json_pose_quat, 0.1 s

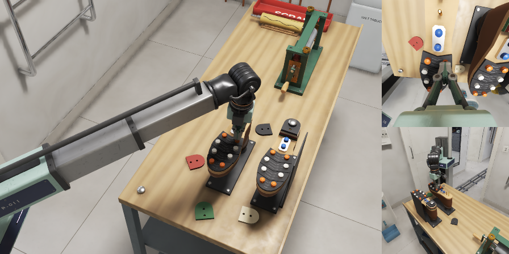R 760 442 213, 0 0 -100, 99 -14 0, 0. Base. Camera 740 -410 1210, -10 65 -75, 99 13 -1
{"arm": {"position": [0.760, 0.442, 0.213], "rotation": [0.001, -0.755, -0.656, -0.001], "gripper": 0.000}, "base": [0.000, 0.000, 0.000]}

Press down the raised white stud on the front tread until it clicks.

{"arm": {"position": [0.753, 0.417, 0.212]}}
